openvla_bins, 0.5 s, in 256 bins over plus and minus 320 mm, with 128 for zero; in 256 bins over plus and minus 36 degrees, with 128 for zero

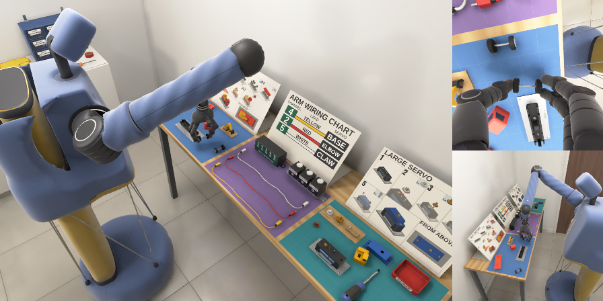R -117 -75 1664, -2 73 68, -92 26 -30, 49, tips 0 -37 176, 15 34 178, -15 35 178. Base. Camera 1154, 0 -72 -69

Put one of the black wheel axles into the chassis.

101 96 149 128 106 107 57 128 128 128 128 128 128 128 128 128 128 128 128
